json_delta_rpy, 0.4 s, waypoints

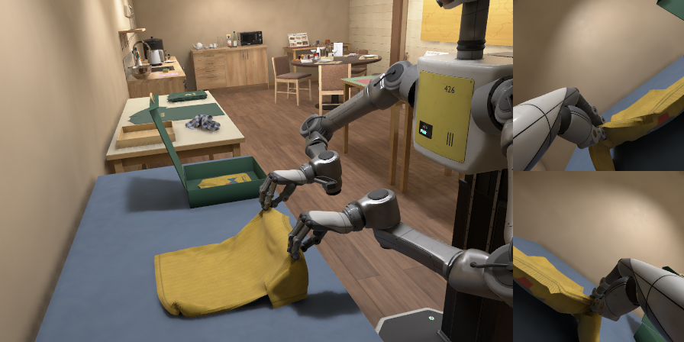R 591 -137 113, 62 3 -78, 78 4 62, 0, tips 17 43 134, 26 53 136, 7 53 136, -11 51 131. L 590 128 115, 62 -4 -78, -78 4 -62, 0, tips 17 -43 135, 27 -55 136, 7 -51 135, -11 -51 132. Base. Camera 833 927 649, -19 -91 -36, -97 22 -7

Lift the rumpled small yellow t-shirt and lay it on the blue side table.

{"right": {"position": {"x": -39.5, "y": 0.2, "z": -33.5}, "rotation": {"roll": -0.1, "pitch": -1.4, "yaw": 0.0}, "thumb": {"thumb_x": 6.0, "thumb_y": 43.9, "thumb_z": -26.0}, "index": {"index_x": -8.6, "index_y": -26.8, "index_z": -15.1}, "middle": {"middle_x": -1.5, "middle_y": -15.4, "middle_z": -9.2}, "ring": {"ring_x": 0.0, "ring_y": -0.1, "ring_z": 0.0}}, "left": {"position": {"x": -40.1, "y": -0.3, "z": -32.9}, "rotation": {"roll": 0.1, "pitch": -1.1, "yaw": 0.0}, "thumb": {"thumb_x": 6.9, "thumb_y": -45.4, "thumb_z": -26.8}, "index": {"index_x": -10.0, "index_y": 28.2, "index_z": -15.1}, "middle": {"middle_x": -2.9, "middle_y": 13.7, "middle_z": -8.1}, "ring": {"ring_x": 0.0, "ring_y": 0.1, "ring_z": 0.0}}, "base": {"forward": 0.0, "left": -0.1, "turn_left": 0.0}}
